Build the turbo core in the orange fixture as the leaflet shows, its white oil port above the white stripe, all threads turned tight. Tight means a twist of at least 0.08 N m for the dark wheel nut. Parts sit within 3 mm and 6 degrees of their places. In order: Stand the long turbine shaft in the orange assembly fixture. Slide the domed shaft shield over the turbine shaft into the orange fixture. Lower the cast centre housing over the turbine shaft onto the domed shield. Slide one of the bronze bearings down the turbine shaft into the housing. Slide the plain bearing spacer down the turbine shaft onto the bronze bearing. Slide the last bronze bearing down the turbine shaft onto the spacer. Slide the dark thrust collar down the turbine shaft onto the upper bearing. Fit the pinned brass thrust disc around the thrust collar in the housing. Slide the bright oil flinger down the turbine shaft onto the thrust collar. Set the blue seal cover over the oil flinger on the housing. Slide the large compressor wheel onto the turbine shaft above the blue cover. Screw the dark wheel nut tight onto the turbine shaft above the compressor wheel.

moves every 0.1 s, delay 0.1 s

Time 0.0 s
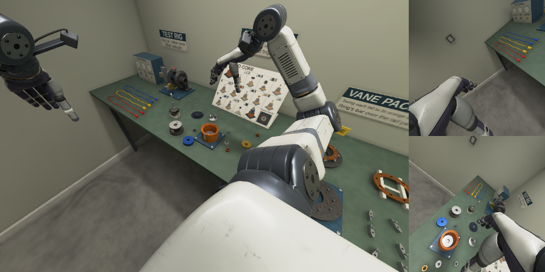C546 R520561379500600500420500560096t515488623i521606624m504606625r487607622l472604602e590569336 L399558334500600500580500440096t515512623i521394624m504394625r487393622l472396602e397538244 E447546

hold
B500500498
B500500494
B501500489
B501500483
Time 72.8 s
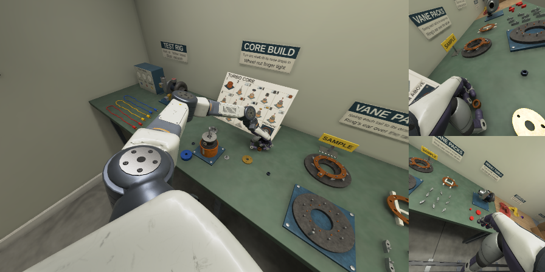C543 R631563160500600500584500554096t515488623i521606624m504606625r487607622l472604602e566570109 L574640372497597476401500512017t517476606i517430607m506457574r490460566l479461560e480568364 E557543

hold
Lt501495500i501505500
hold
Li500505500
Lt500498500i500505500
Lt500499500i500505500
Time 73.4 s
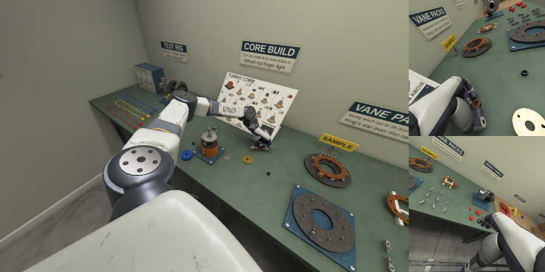C543 R631563160500600500584500554096t515488623i521606624m504606625r487607622l472604602e566570109 L574640373497597476401500512011t518472606i518435608m506457574r490460566l479461560e480568364 E557543

Lt499503500i500505500
Li501505500
Li501505500
Lt500502500i501505500
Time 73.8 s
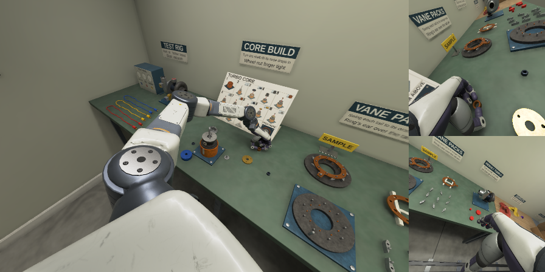C543 R631563160500600500584500554096t515488623i521606624m504606625r487607622l472604602e566570109 L574640373497597476401500512009t517473606i518440608m506457574r490460566l479461560e479568364 E557543

Li500505500
Lt501499500i500501500
Lt500495499i500502498m500500499r500500499l500500499
Lt500493498i501504497m500500497r500500497l500500497
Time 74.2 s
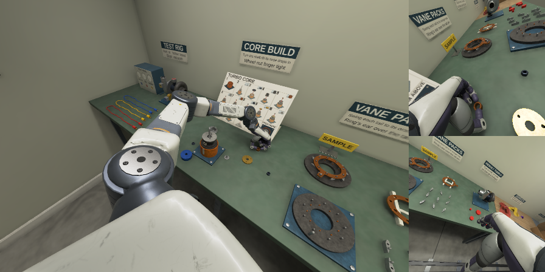C543 R631563160500600500584500554096t515488623i521606624m504606625r487607622l472604602e566570109 L574640373497597476401500512009t517475607i519444609m506457574r490460566l479461560e480568364 E557543

hold
L500498500i502507496m500500497r500500497
L500495500i501507496m500500497r500500497l501499498
L501491500m500500497r500500497l501499498
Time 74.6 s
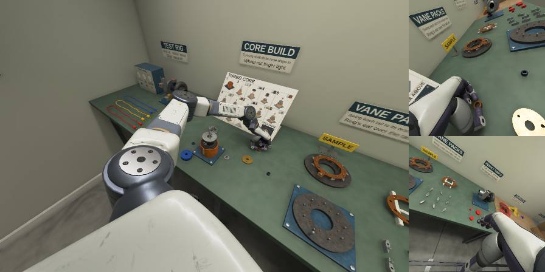C543 R631563160500600500584500554096t515488623i521606624m504606625r487607622l472604602e566570109 L574640373497597476401500512007t518471607i519441609m507457571r490460563l479461557e479568364 E557543

L500488500
L499482500m500500497r500500497l500500498
L498475500
L494464500e486482502
